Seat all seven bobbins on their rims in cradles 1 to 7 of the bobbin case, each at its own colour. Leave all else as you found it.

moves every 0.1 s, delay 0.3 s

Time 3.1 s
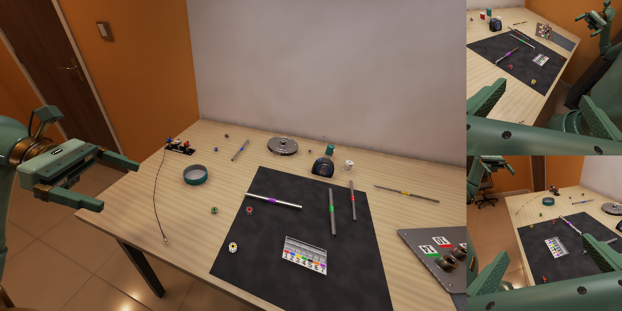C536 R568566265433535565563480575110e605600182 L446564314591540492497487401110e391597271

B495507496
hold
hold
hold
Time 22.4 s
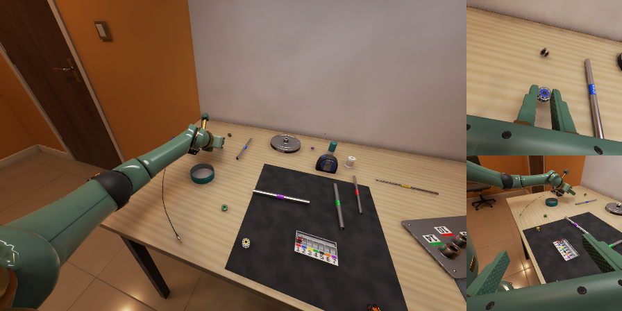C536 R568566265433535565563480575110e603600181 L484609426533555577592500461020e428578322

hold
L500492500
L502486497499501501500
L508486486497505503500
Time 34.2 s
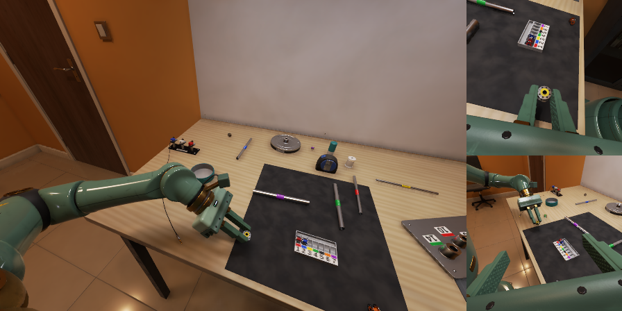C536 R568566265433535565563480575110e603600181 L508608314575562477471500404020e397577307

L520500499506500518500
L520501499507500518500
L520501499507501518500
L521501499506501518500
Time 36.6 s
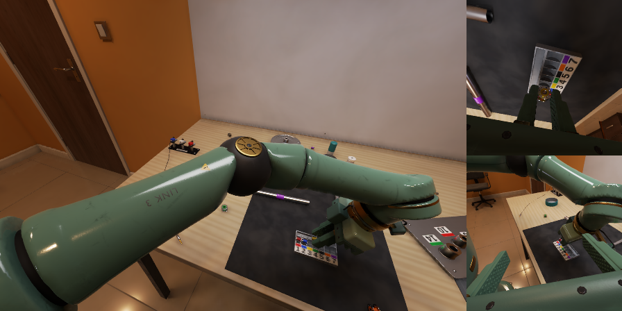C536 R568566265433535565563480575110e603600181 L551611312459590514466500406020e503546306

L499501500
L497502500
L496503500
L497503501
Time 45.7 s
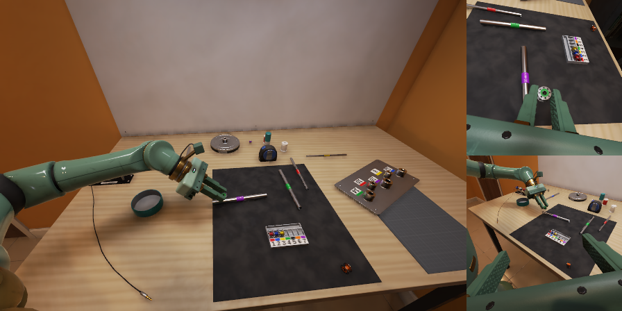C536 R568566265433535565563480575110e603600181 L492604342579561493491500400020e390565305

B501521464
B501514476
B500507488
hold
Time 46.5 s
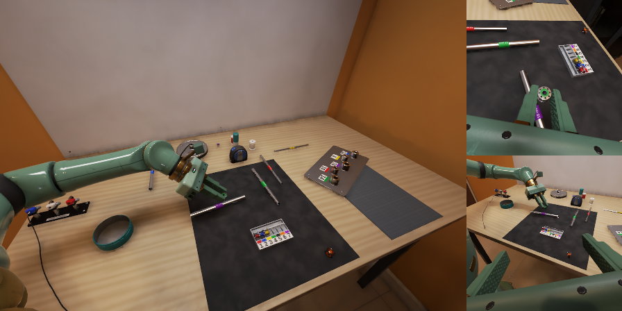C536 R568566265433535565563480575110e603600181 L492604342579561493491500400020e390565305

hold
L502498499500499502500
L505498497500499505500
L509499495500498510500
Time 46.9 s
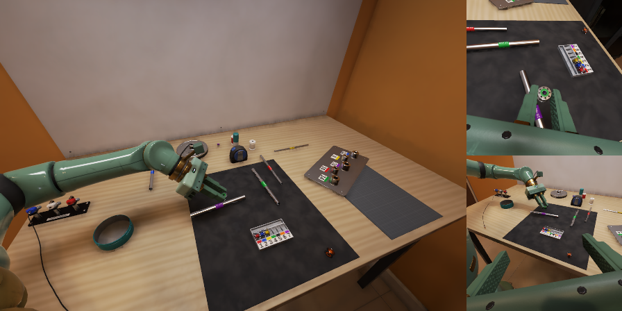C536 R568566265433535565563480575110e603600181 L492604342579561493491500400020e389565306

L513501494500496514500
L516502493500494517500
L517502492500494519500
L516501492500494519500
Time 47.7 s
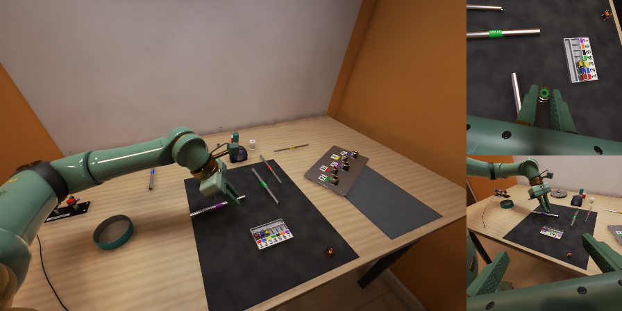C536 R568566265433535565563480575110e603600181 L502604338552586500503498400020e403567316

L516501491498495519500
L516500491498495518500
L516500491497494518500
L516499490497494518500
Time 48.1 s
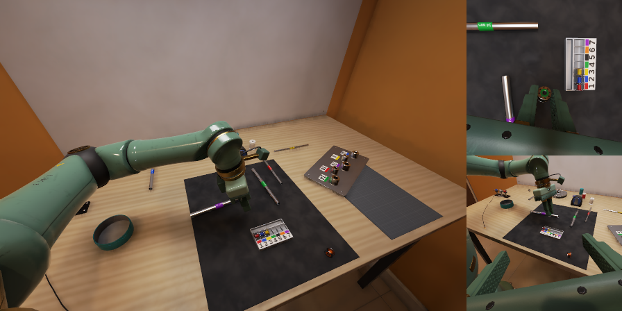C536 R568566265433535565563480575110e603600181 L509605335530596502512498401020e422564326

L516499490497495518500
L516499490496495518500
L516499490496494518500
L516499490496494517500
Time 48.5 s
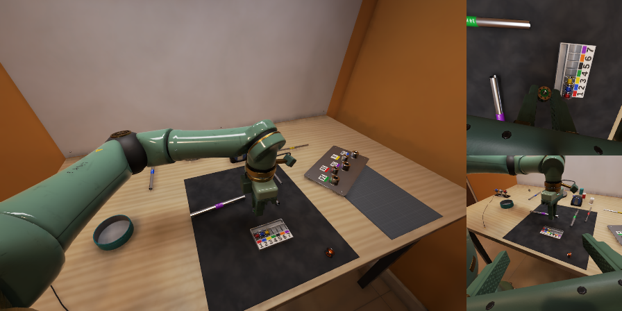C536 R568566265433535565563480575110e603600181 L517605330499600498522498402020e443557331

L516501490496494517500
L514504491496495515500
L512506492497496512500
L507510495499498507500
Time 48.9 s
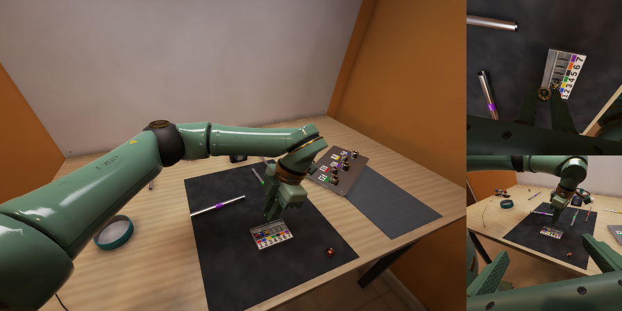C536 R568566265433535565563480575110e603600181 L524605326474596490531498405020e464551329

L502512498
L499509500
L499504500
hold
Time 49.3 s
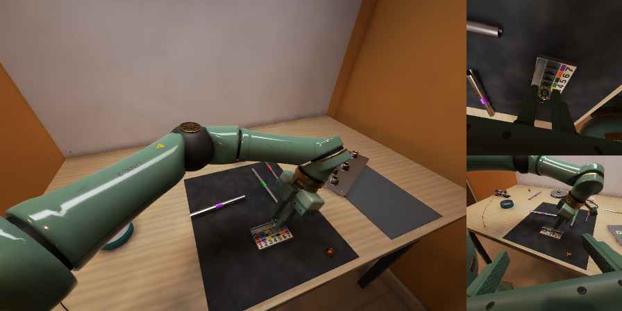C536 R568566265433535565563480575110e603600181 L528609323460590485536500407020e479549324

hold
hold
hold
L499501498
L497502497
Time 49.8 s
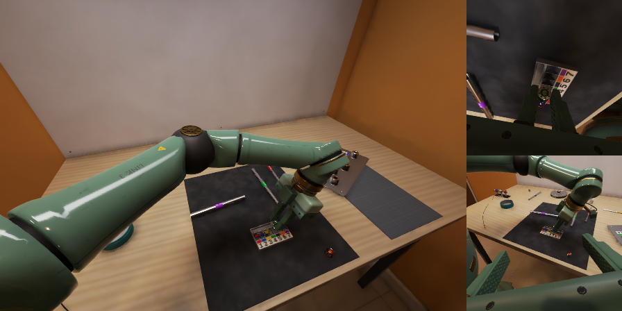C536 R568566265433535565563480575110e603600181 L528611323460590485535500406020e479551323

L496502497
L496502497499501500500
L497502496
L497503496
L497503497
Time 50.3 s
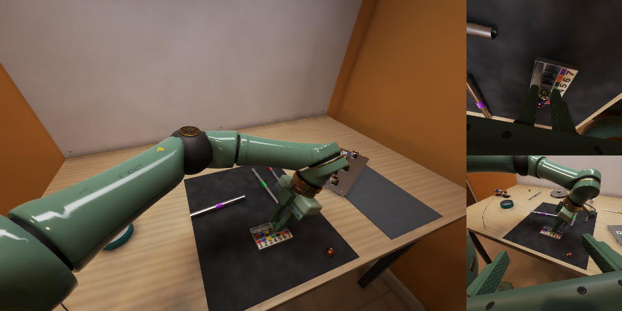C536 R568566265433535565563480575110e603600181 L527612323460590485535500407020e478552324

L497503499
L498502499
L498502499
L498502499
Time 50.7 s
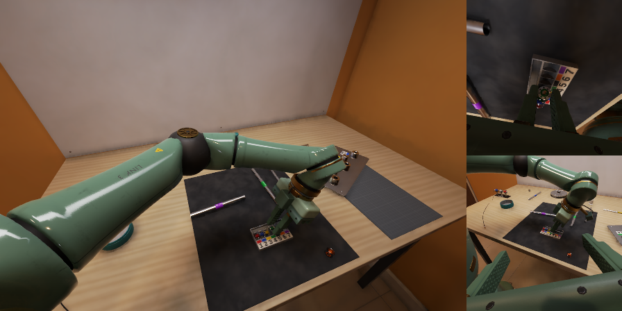C536 R568566265433535565563480575110e603600181 L526613321460590485535500406020e477553324

hold
L499502500
L500502500
L500502500
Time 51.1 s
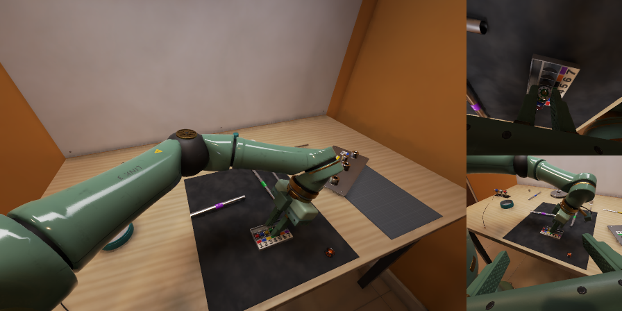C536 R568566265433535565563480575110e603600181 L525614321460590485535500406020e476554325

hold
hold
L500499499
L500499499500500499510
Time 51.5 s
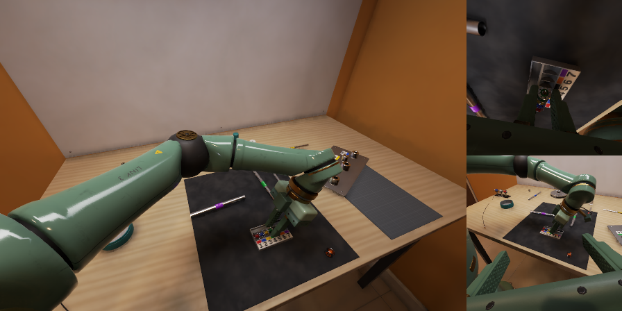C536 R568566265433535565563480575110e603600181 L525615321460590485535499406020e476554324

hold
L499500500500500500500
L500500500
L500498500
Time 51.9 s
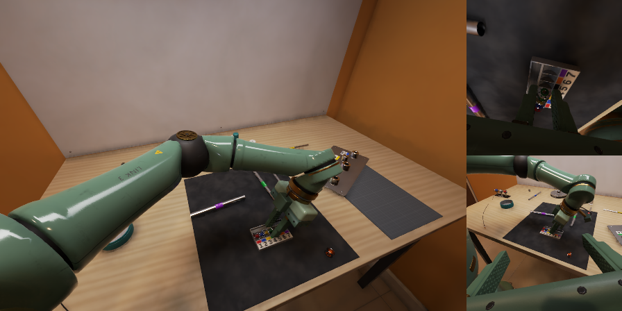C536 R568566265433535565563480575110e603600181 L525615321460590485535499406030e476554325

L500492500
L498485500500500500515
L492477503500501500500
L484474508500503499505
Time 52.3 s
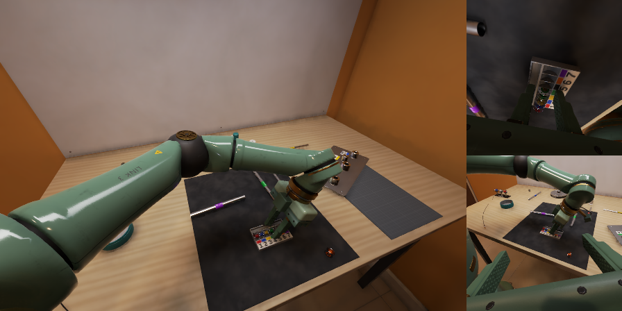C536 R568566265433535565563480575110e603600181 L525615321460590485535499406030e476554325

L470482515500505499500e469488512
L457493521500507499500e458494513
L451499525500508499500
L451499525500508498500
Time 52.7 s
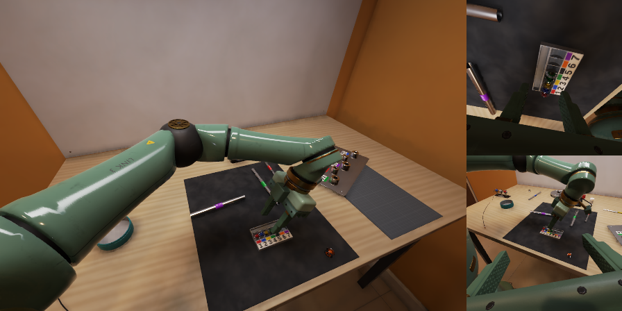C536 R568566265433534565563480575110e603600181 L522606323461591486533499405046e472548327

L451499524500508498500
L451500525500508499500
L451500525500508499500
L451500525500508499500
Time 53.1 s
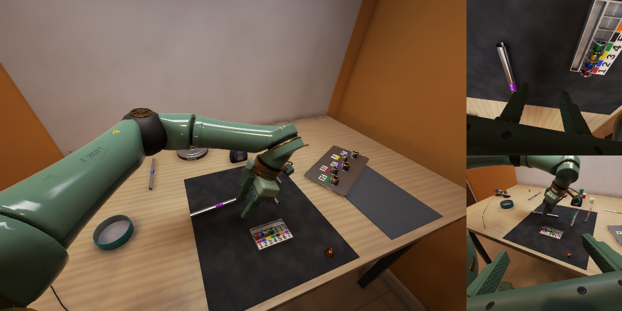C536 R568566265433534565563480575110e603600181 L503605333462592490522499402046e452545331

L451500525501508499500e454497492
L451500524501508498500
L451500524500508498500
L452500524500508499500
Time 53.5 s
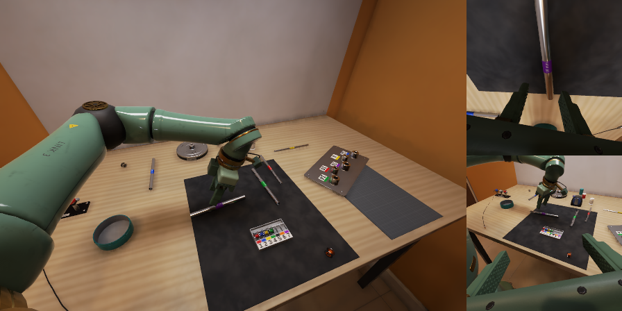C536 R568566265433534565563480575110e603600181 L481605343463593495510499400046e432542331

L453499525500508499500
L452499525500508498500
L452500525500508498500
L452500524500508499500
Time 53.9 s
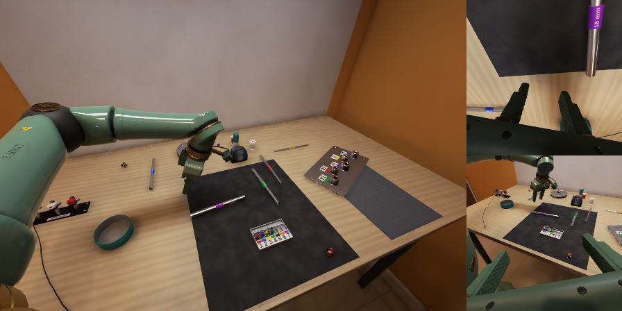C536 R568566265433535565563480575110e603600181 L461605354466594500498499400046e414541326

L452500524500508499500
L452500524500508498500
L452500524500508498500
L452499525501508499500
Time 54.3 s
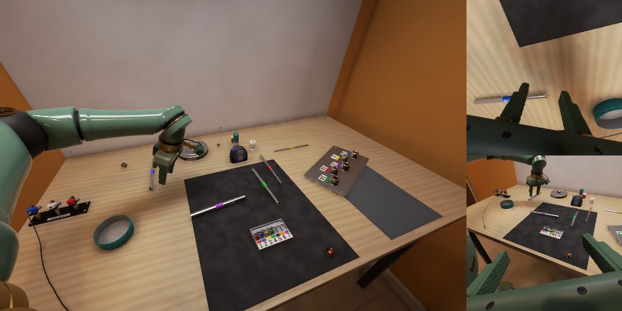C536 R568566265433535565563480575110e603600181 L440605365468595503486499401046e401541319

L452499525501508499500
L452500524500508498500
L453500524500508498500
L455501524500508498500
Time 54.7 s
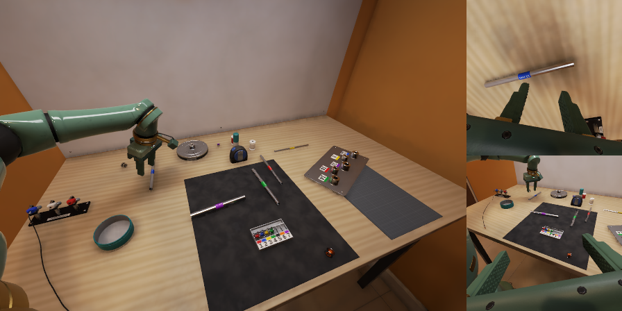C536 R568566265433535565563480575110e603600181 L419605375472596507474499403046e394542313

L460504522500507499500
L467508518501506499500
L480512511
L493513504
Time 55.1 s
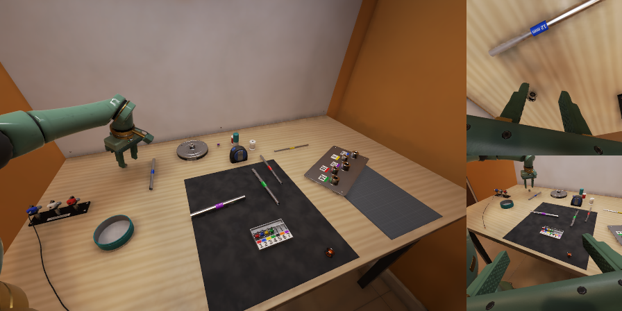C536 R568566265433535565563480575110e603600181 L398606386476597509462499407046e392543312

L500509501
L502504500
hold
hold
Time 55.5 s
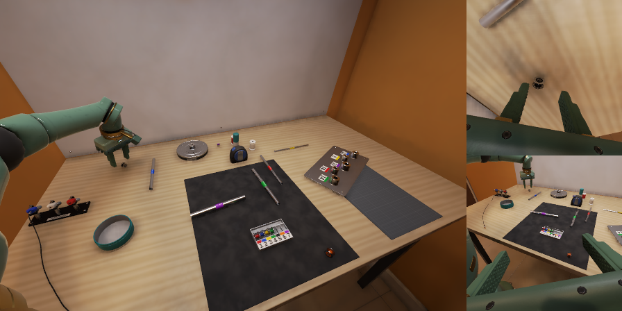C536 R568566265433535565563480575110e603600181 L389610391477597511457500410046e394545314

hold
L500500499
L500501500500500500490
L500503503
L500506506500500500484
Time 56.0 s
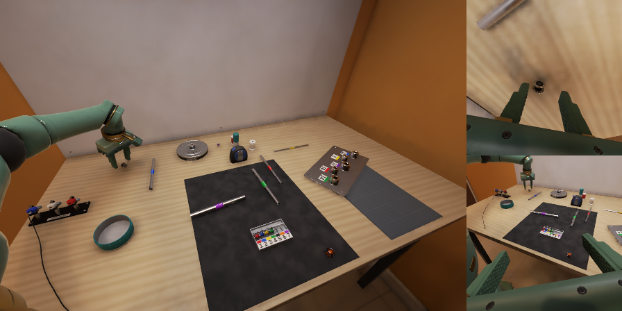C536 R568566265433535565563480575110e603600181 L389612391477597511457500410046e394545314

L500509506
L499510504
L500508502
L500507500
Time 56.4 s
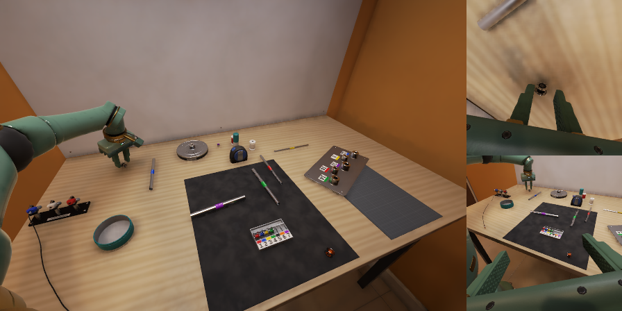C536 R568566265433535565563480575110e603600181 L389614392477597511457500409030e396546315

hold
L499501500500500500497
hold
L500499499500500500489
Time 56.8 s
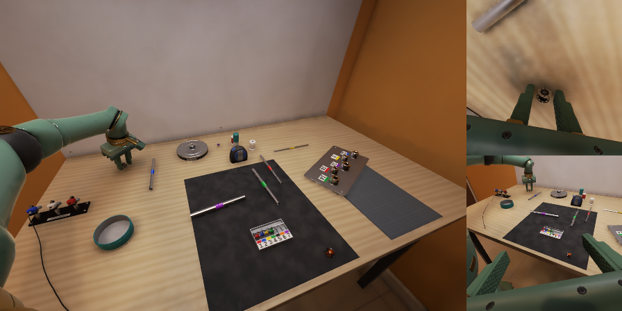C536 R568566265433535565563480575110e603600181 L389618393477597511457500410030e398548317

hold
hold
hold
L500497500
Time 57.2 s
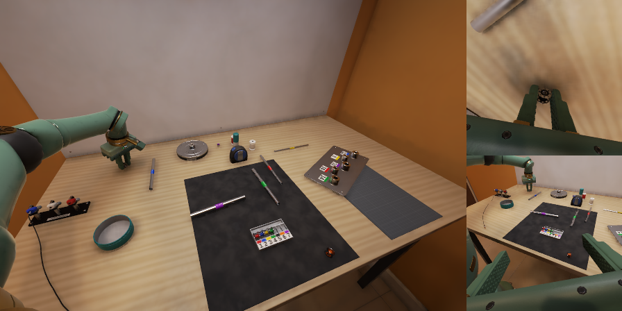C536 R568566265433535565563480575110e603600181 L389618393477597511457500410020e398548317

L500494500
L500488500
L500482500
L500482499
L500486499
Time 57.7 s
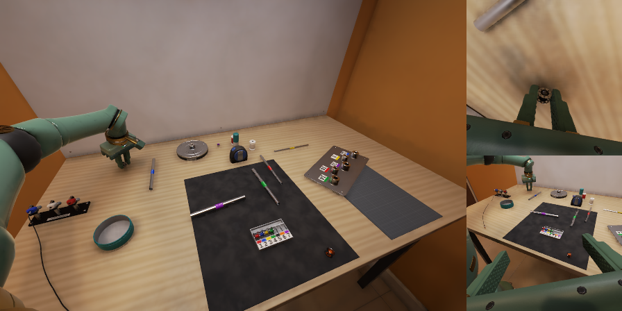C536 R568566265433535565563480575110e603600181 L389616393477597511457500410020e398547317

L499491500
hold
hold
hold
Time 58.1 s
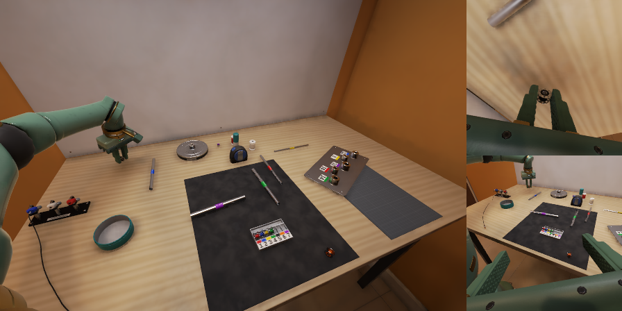C536 R568566265433535565563480575110e603600181 L389609393477597511457500410020e396545316

hold
hold
L501499500
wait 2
L500500499
hold
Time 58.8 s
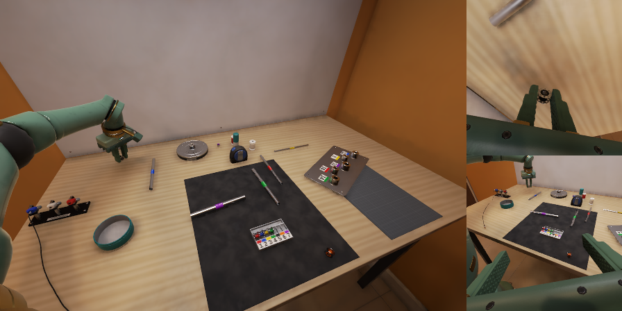C536 R568566265433535565563480575110e603600181 L389609393477597511457500410020e397545316

L500499499
L503495498
L509491495500499500500
L523492488499496499500
L535495481499494499500
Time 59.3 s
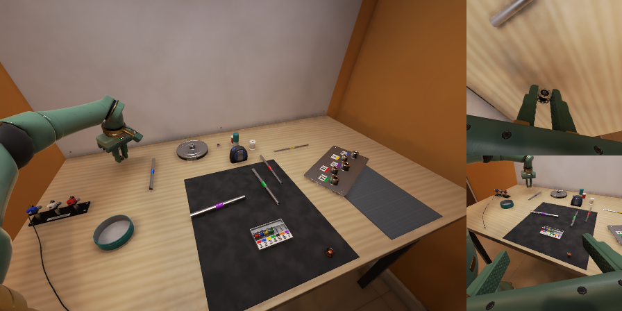C536 R568566265433535565563480575110e603600181 L389609393477597511457500409020e397545316

L543498477499493498500
L547499475499492497500
L549500474499492497500
L549500474499492498500
